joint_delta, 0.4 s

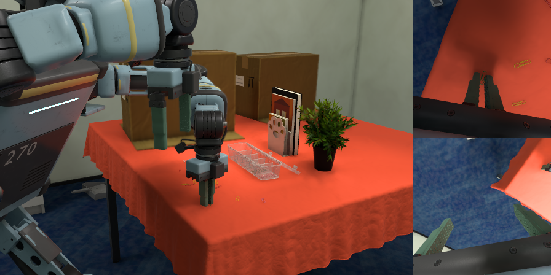R joints 146 25 -90 93 -68 98 -110, 497 -88 273, 0 0 -100, 0 100 0, 110. L joints 120 43 -102 111 85 -78 41, 476 187 12, -1 -2 -100, 46 89 -2, 10. Torso joints 322. Camera 760 -740 469, -28 92 -28, 96 29 0

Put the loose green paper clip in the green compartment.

R500500500500500500499500 L496494502505500504484500
